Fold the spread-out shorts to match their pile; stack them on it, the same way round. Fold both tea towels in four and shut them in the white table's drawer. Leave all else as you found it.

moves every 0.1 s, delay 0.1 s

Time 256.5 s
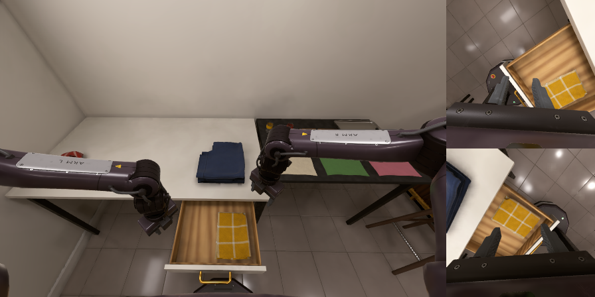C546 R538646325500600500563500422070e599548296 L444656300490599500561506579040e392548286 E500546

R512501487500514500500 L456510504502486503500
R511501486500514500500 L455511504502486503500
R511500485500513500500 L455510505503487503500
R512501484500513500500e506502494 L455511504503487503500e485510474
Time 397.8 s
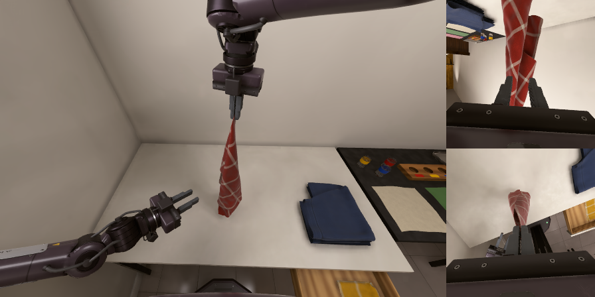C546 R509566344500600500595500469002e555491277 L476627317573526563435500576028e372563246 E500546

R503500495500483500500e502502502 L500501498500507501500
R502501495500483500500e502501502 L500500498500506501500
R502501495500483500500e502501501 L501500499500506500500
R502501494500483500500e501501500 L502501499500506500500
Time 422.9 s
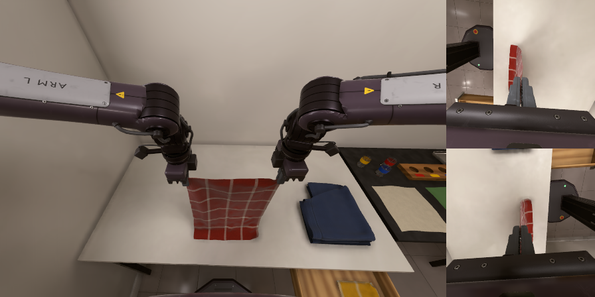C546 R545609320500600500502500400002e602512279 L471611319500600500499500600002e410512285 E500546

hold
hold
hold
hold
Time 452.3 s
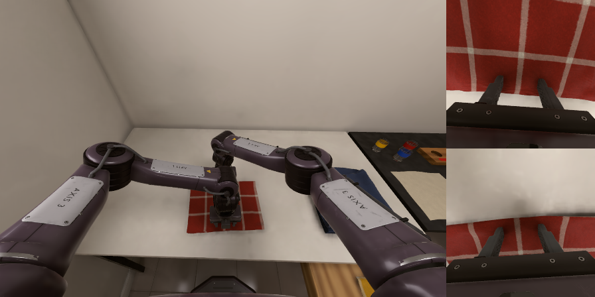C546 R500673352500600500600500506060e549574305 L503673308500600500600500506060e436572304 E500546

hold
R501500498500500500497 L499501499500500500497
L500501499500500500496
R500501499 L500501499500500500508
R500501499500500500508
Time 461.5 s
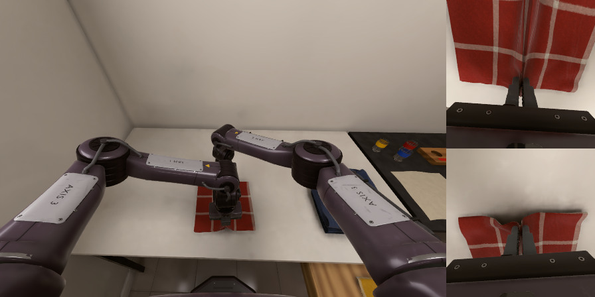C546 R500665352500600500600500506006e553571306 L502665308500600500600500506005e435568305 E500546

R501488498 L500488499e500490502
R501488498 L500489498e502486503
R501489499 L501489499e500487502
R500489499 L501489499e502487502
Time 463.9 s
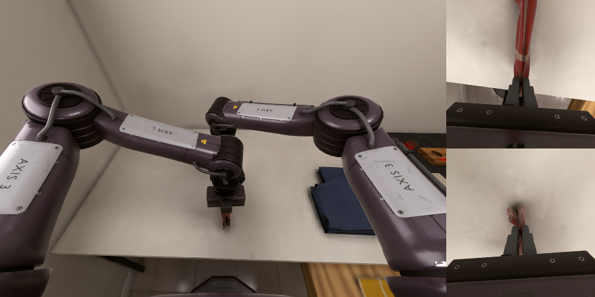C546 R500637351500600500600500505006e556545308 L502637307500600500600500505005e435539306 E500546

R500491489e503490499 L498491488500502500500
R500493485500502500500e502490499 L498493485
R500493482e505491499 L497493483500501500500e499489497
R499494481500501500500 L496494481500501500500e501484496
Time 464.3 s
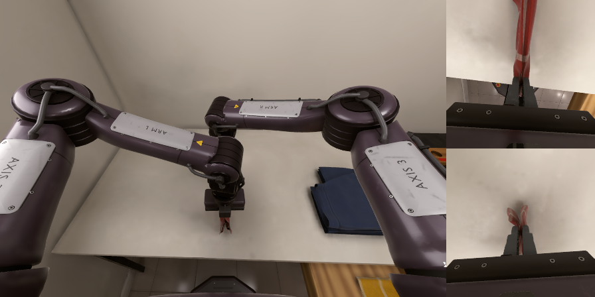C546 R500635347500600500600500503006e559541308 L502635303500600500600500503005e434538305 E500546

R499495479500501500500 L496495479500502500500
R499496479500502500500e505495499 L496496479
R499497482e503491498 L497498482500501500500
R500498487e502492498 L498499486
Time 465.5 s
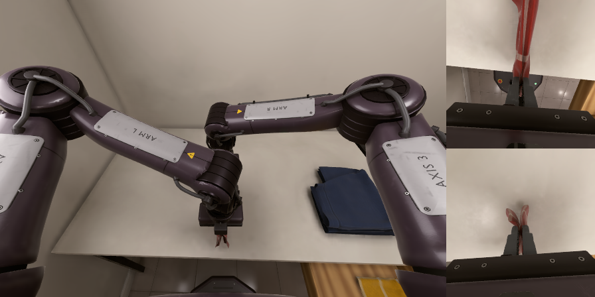C546 R499632335500600500600500501006e563536307 L499632292500600500600500501005e434533304 E500546

hold
hold
hold
hold
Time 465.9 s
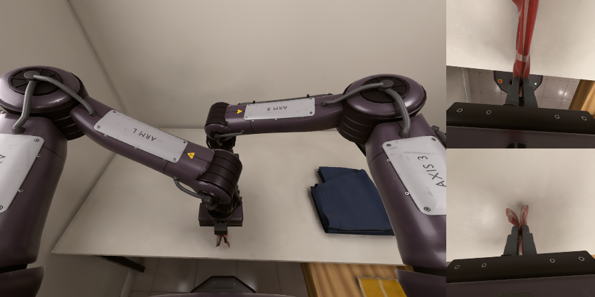C546 R499632335500600500600500501006e563536307 L499632292500600500600500501005e434533304 E500546

hold
hold
hold
hold
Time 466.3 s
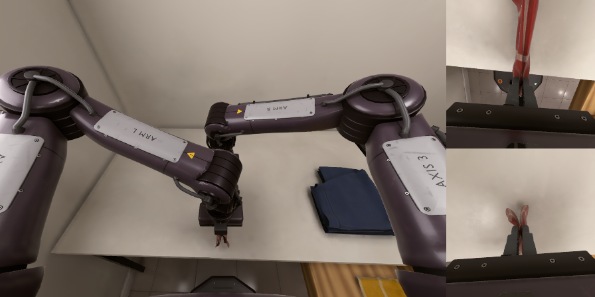C546 R500632335500600500600500501006e563536307 L499632292500600500600500501005e434533304 E500546

hold
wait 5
B499499500
B494494500
B486486500
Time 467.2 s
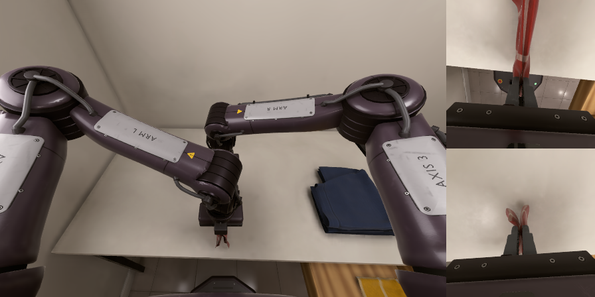C546 R500632335500600500600500501006e563536307 L499632292500600500600500501005e434533304 E500546

R503498497 B477476500
B469468500
B463462499
B458458499
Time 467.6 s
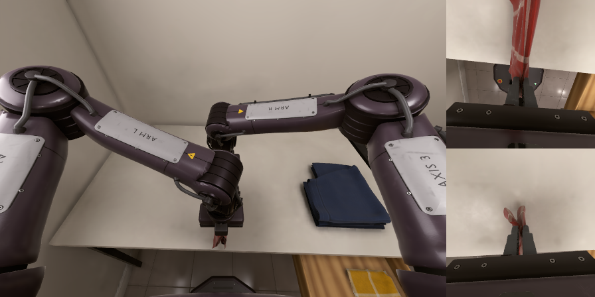C547 R501632334500600500600500501006e565536305 L500632291501600500600499501005e436532303 E500546

B457455500
B458456500
B461459500
B464464500
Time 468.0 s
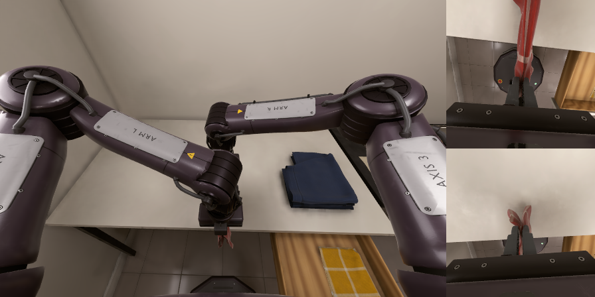C546 R500632335500600501600500501006e565536305 L499632292500600501600500501005e436533302 E500546

B471471500
B479479499
B488488500
B495494500
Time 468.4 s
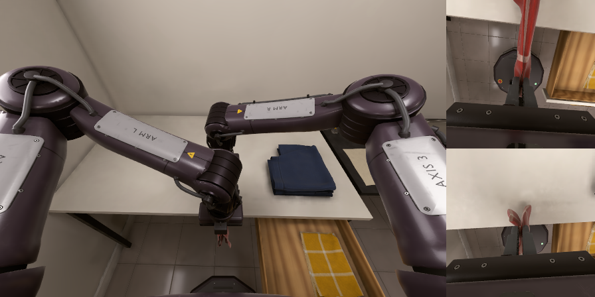C546 R499632336499600501600501501006e561536308 L499632293500600501600500501005e432533306 E500546

R497500501 B496492500
B490481500
B482469501
L507498493501501501500 B476459500
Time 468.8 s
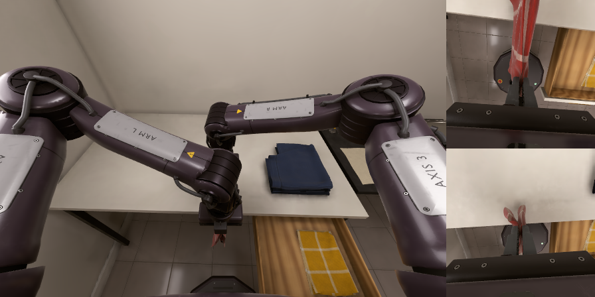C546 R500633335500600500600500501006e566536305 L500632292501600500600499501005e437533302 E500546

B472452500
B469447500
B469446501
B470448501
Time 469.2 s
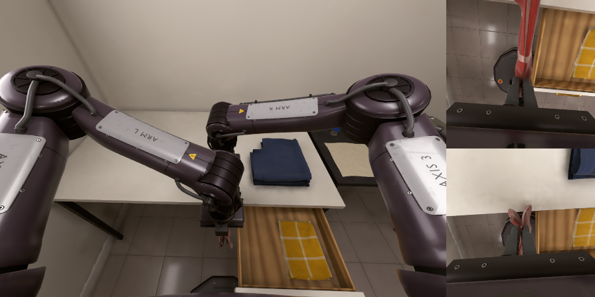C546 R500632335500600501600500501006e567536305 L500632291500600501600500500005e437533303 E500546

B472452501
B476458500
L499499499 B481466500
B486476500
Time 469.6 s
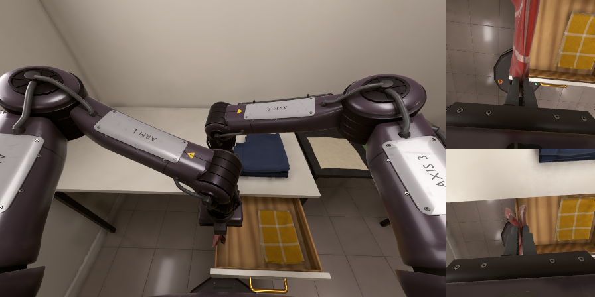C546 R499632335500600501600500501006e562536307 L499632292500600501600500500005e433533305 E500546

B492487500
hold
hold
hold
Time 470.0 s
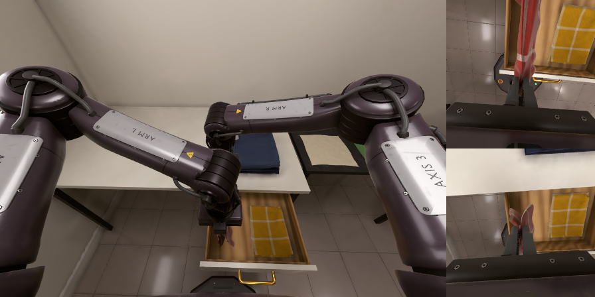C546 R499632336500600501600500501006e561536308 L498632292500600501600500500005e432533305 E500546

hold
hold
hold
hold
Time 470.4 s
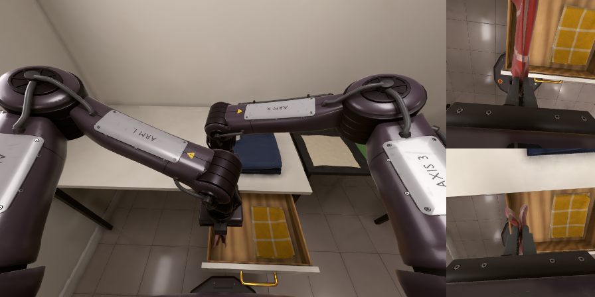C546 R500632335500600500600500501006e563536307 L499632292500600500600500500005e434533304 E500546

hold
hold
hold
hold
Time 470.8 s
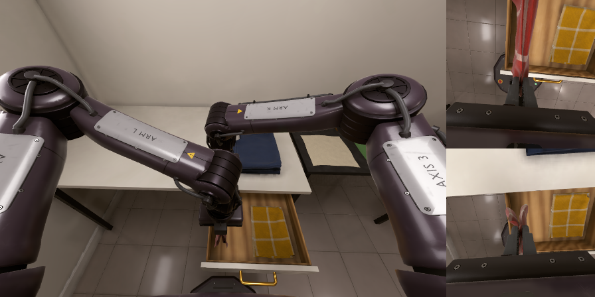C546 R500632335500600500600500501006e563536307 L499632292500600500600500500005e434533304 E500546

hold
hold
hold
hold
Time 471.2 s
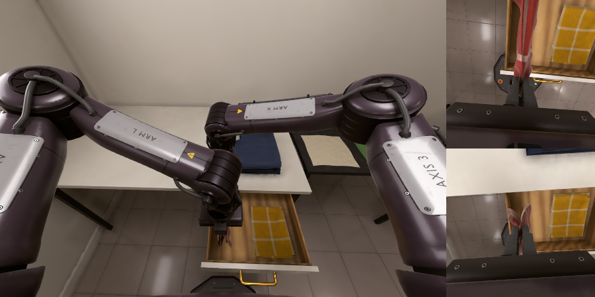C546 R500632335500600501600500501006e563536307 L499632292500600500600500500005e434533304 E500546

hold
hold
hold
hold
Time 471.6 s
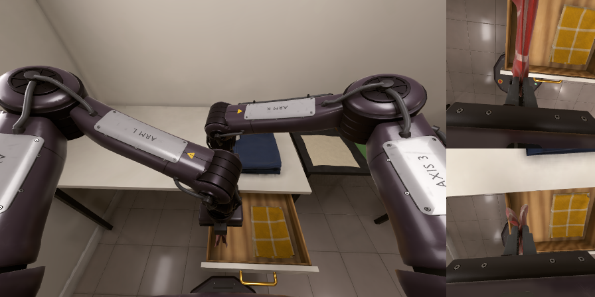C546 R500632335500600500600500501006e563536307 L499632292500600500600500500005e434533304 E500546

hold
hold
hold
hold
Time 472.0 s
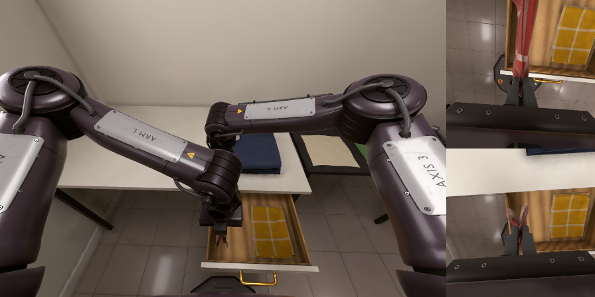C546 R500632335500600500600500501006e563536307 L499632292500600500600500500005e434533304 E500546

hold
hold
hold
hold
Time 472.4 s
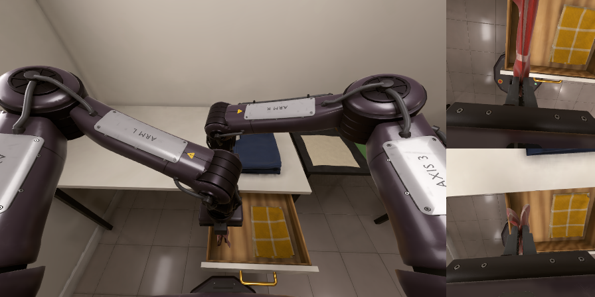C546 R500632335500600500600500501006e563536307 L499632292500600500600500500005e434533304 E500546

hold
hold
hold
hold
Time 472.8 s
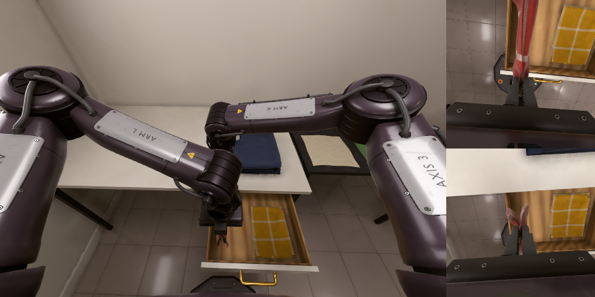C546 R500632335500600500600500501006e563536307 L499632292500600500600500500005e434533304 E500546

hold
hold
hold
hold
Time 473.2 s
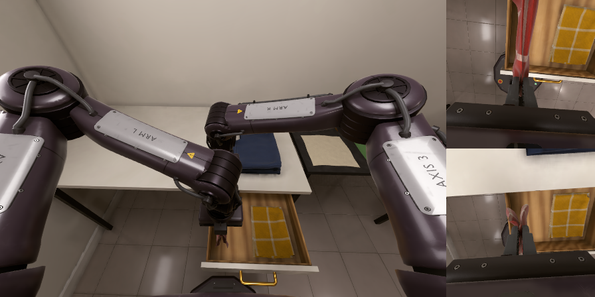C546 R500632335500600501600500501006e563536307 L499632292500600500600500500005e434533304 E500546

R500501499 L500501499
R500506499e499508500 L500506499e499508500
R500514499e499516500 L500514499e499516500
R501521499e499522500 L500521499e500522500
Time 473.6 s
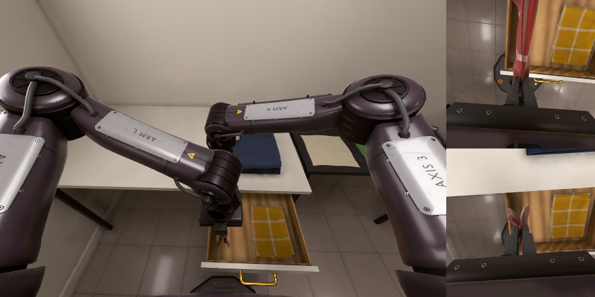C546 R500632335500600501600500501006e563536307 L499633292500600500600500500005e434533304 E500546

R501525499e499525501 L500526499e501525501
R500524499e498524501 L501524499e501524501
R500521499e498522501 L501520499e500521500
R500518499e499521500 L500519498e499520500
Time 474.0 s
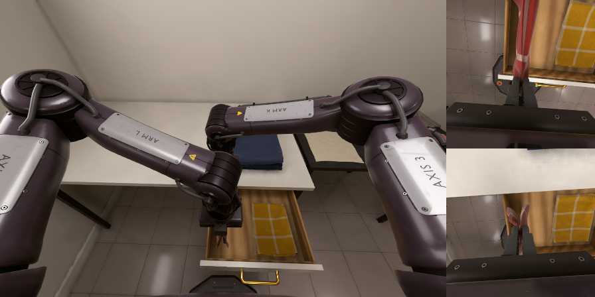C546 R500634335500600500600500501006e563537307 L499634292500600500600500500005e434534304 E500546

R500519498e499521500 L499520498e499520500
R500518499e499520500 L500519499e499520500
R500514499e499518500 L500513499e498517499
R500506499e500511499 L500505499e498510499
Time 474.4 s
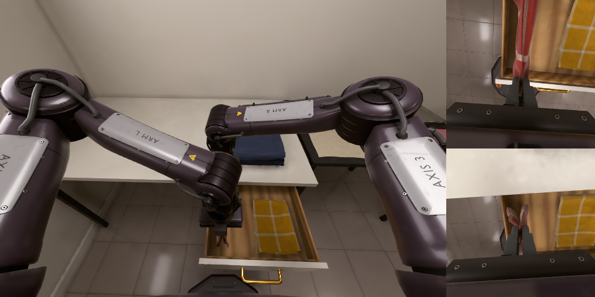C546 R500634335500600501600500501006e563537307 L499634292500600500600500500005e434534305 E500546

hold
hold
hold
L500501499
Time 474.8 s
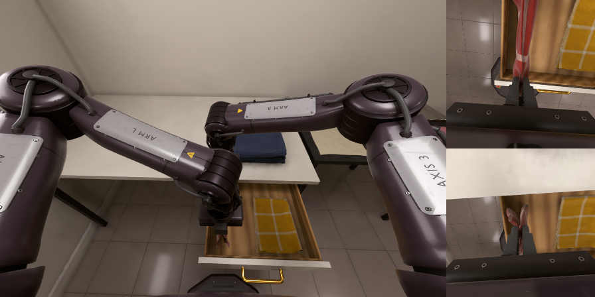C546 R500632335500600501600500501006e563536307 L499632292500600501600500500005e434533304 E500546

hold
hold
hold
hold
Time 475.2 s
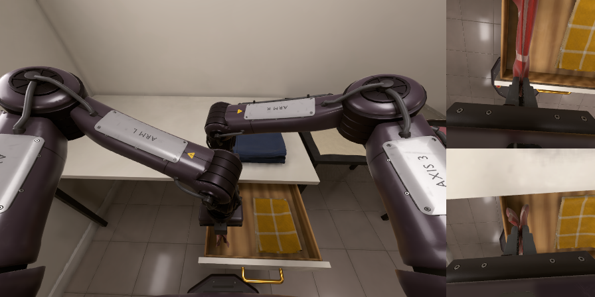C546 R500632335500600500600500501006e563536307 L499632292500600500600500500005e434533304 E500546

hold
hold
hold
R500502499 L499502499
R499505499 L498505498
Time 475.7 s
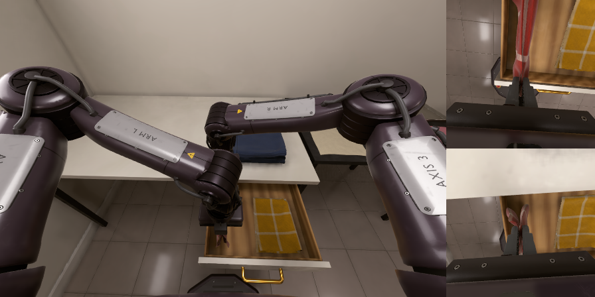C546 R500632335500600501600500501006e563536307 L499632292500600500600500500005e434533304 E500546

R498508498500501500500 L497508498
R497510498 L496510498500501500500
R496511498500501500500 L496511498
R495511498500501500500 L495511498
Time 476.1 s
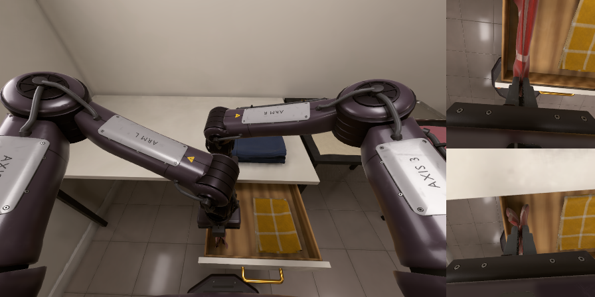C546 R499636335500600500600500500006e562538307 L498636291500600500600500499005e433535305 E500546

R495510499 L494510498
R494510499 L493510499
R492510499 L492510499
R491509499 L491509499
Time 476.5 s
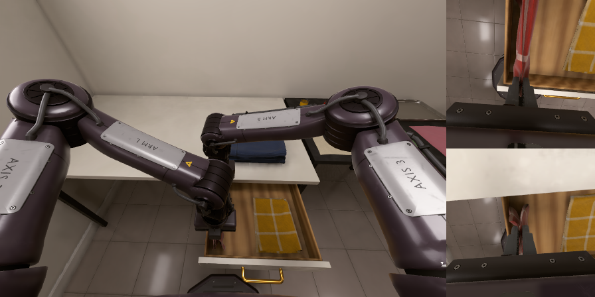C546 R496640335500600500600500499006e559541308 L496641291500600500600500499005e432538305 E500546

R492509500 L491509499
R493509499 L493509499
R496510499 L496510499
R500511499 L500511499
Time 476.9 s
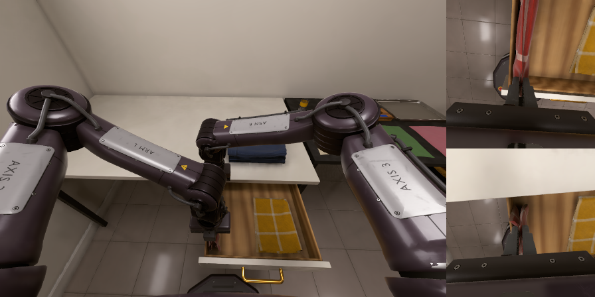C546 R493645335500600500600500499006e555544308 L492646291500600500600500499005e429540305 E500546

R503510499 L503511499
R505509499 L505509499
R508507499 L508506498
R511504499 L511504498
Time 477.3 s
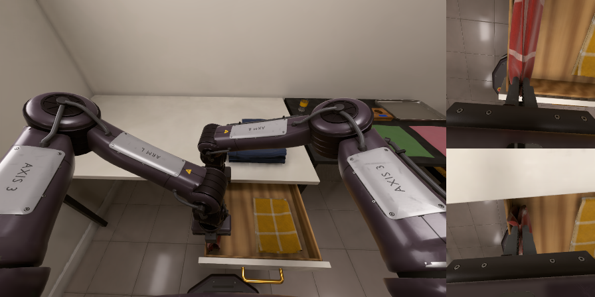C546 R494650335500600500600500499006e555547309 L493650291500600500600500499005e431544306 E500546

R513502499 L514503498e515501502
R514502499 L514502498
R514502499 L513502499
R513502499 L513502499
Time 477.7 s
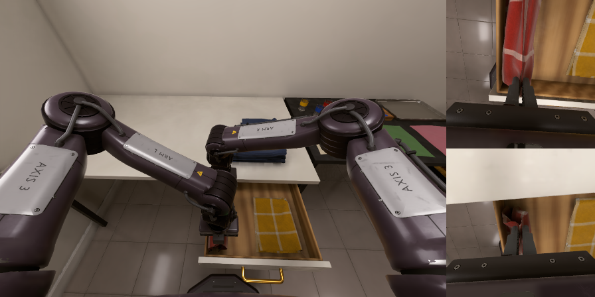C546 R499651335500600500600500499006e559547309 L498651291500600501600500499005e437544307 E500546

R512503499e507497500 L512503499
R511503499e507498500 L511503498
R509502499 L509502498
R507501498 L507501499
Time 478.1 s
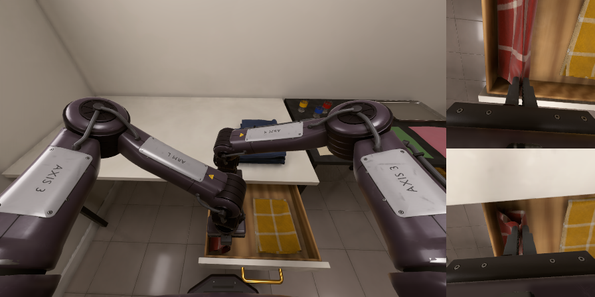C546 R504654335500600500600500499006e563548308 L504654291500600500600500499005e442547307 E500546

R504499499
hold
hold
L500500499
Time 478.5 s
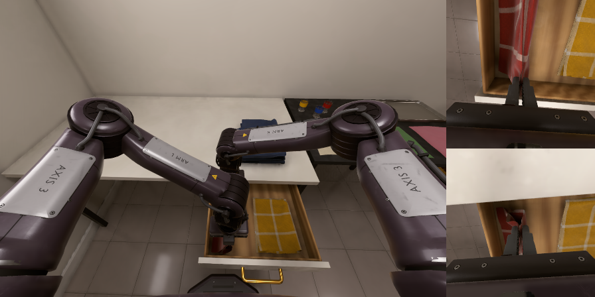C546 R506654335500600500600500499006e565548308 L505654291500600500600500499005e444547307 E500546

hold
hold
R499499500
hold
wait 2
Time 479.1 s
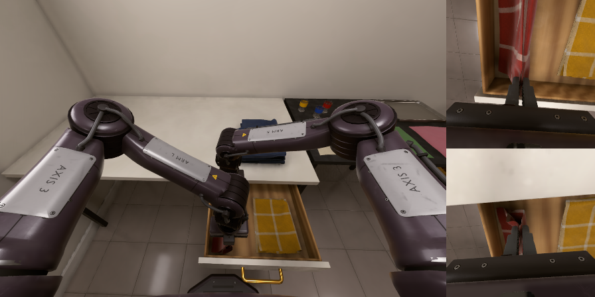C546 R505654335500600500600500499006e565548308 L505654291500600500600500499005e444547308 E500546

hold
R503500499 L502499498
R506500499 L505500498
R509500499 L508501499
R511501499 L511501499
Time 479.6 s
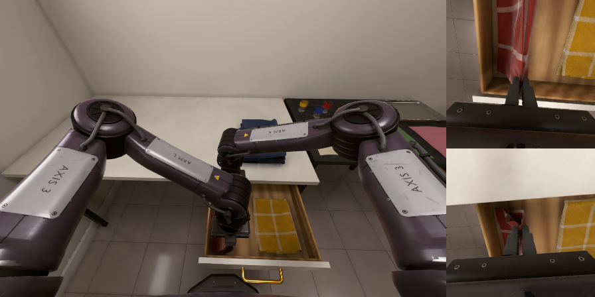C546 R507654335500600500600500499006e566548308 L507654291500600500600500499005e445548308 E500546

R511502499 L512501498
R511502499 L511502499
R511503499 L510503499500501500500
R510504499 L510504499
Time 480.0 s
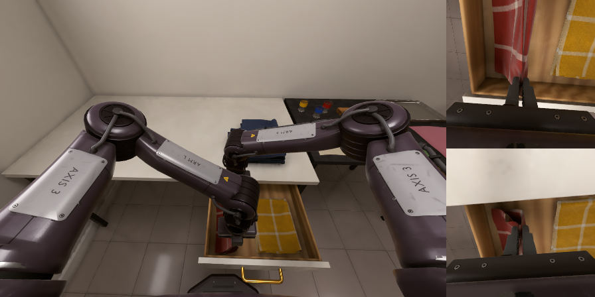C546 R512655335500600500600500499006e570548308 L511655291500600500600500499005e449549307 E500546

R507504499 L508504498
R505502499 L505503499
L502501499
hold
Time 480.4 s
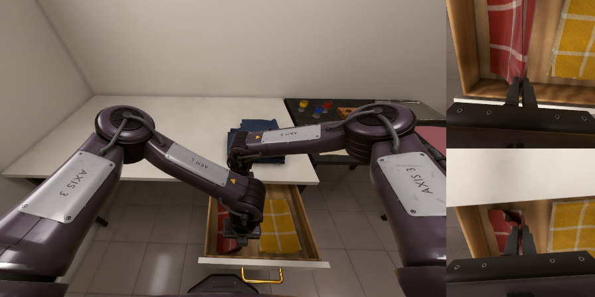C546 R515657335500600500600500499006e572549307 L515657291500600500600500498005e453551307 E500546

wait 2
R500500500
hold
L499499499
hold
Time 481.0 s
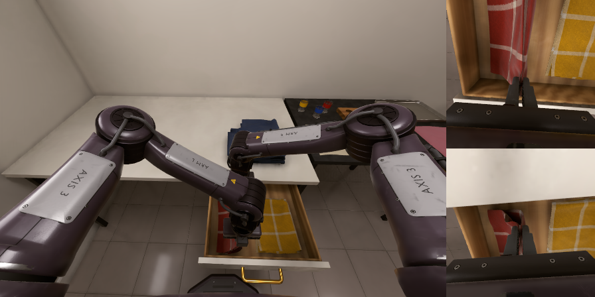C546 R515657335500600500600500499006e572549307 L515657291500600500600500498005e453551307 E500546

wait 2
R500501499 L500502499
R501504499 L501505499
R503507499 L502507498
R504509499 L503509498
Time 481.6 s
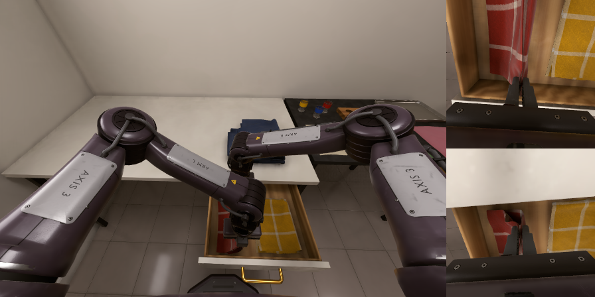C546 R516658335500600500600500499006e572549307 L515659291500600500600500498005e454552307 E500546

R504509499 L504509498
R504509499 L505509499
R505508499 L505508499
R506507499 L505508499
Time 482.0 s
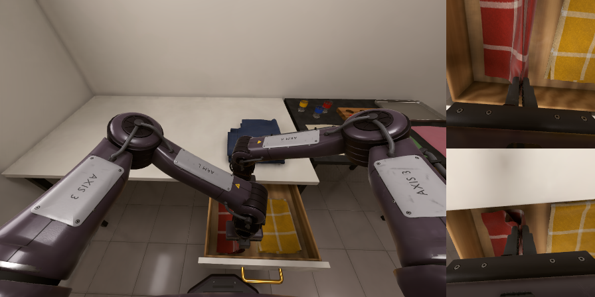C546 R518663334500600500600500499006e573552307 L517663291500600500600500498005e456554307 E500546

R506507499 L506507499
R507507499 L507507499
R508507499 L508506498
R509505499 L508505499
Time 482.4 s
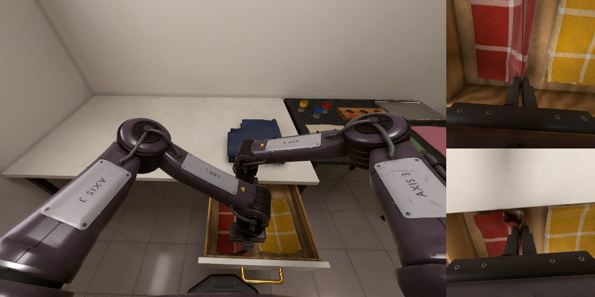C546 R521666334500600500600500499006e575553307 L520666291500600500600500498005e459557306 E500546

R509503499 L509504499
R509503499 L509503499
R509503499 L509502498
R509502499 L509502498e505509498
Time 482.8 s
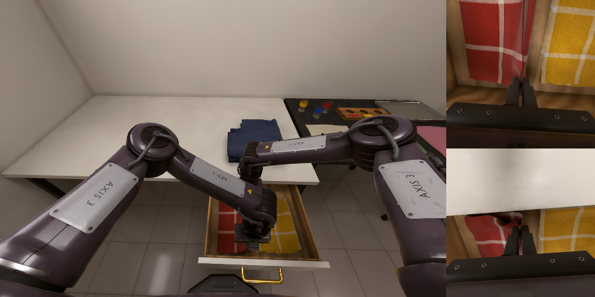C546 R525668334500600500600500499006e577554306 L524668291500600500600500498005e463559305 E500546

R508500499e503498500 L508501499e504512498
R506499499 L505500499e500509499
L503499499
hold
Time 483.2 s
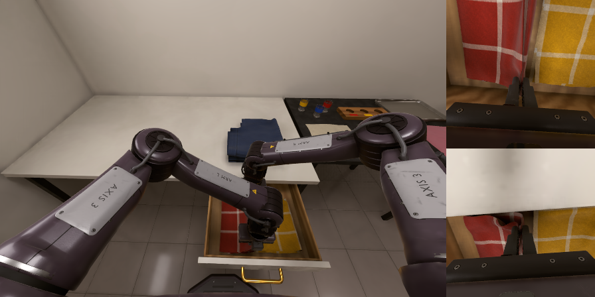C546 R528668334500600500600500499006e579553305 L527668291500600500600500498005e465562304 E500546

hold
hold
R498496500 L497496499
R495493500500501501500 L494493500500500501500
R492489500 L491489500500500502500
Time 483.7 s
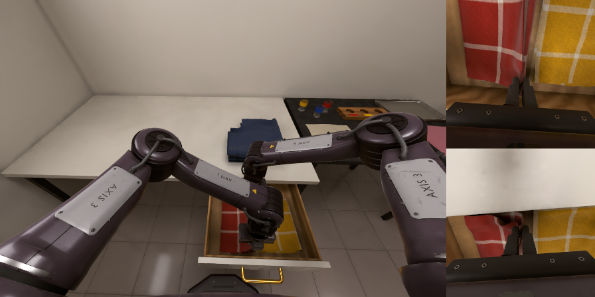C546 R528667334499600500600501499006e579552305 L527667291500600500600500498005e464562304 E500546

R490486500500500502500 L490487500500500502500
R488485500 L488486500500500502500
R488486500501500502500 L488486500500500503500
R487486500501500503500 L488486499500500503500
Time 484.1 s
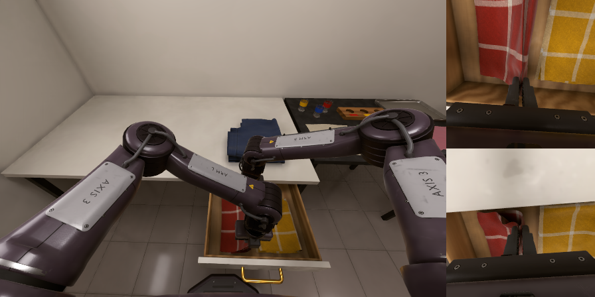C546 R523662335497600500600503499006e580550305 L523662291497600500600503498005e462559305 E500546

R488486500500500503500 L488487499500500502500
R487487500500500503500 L487488500500500503500
R486488500500500503500 L486488499500500503500
R486488500500500503500 L485488499500500503500
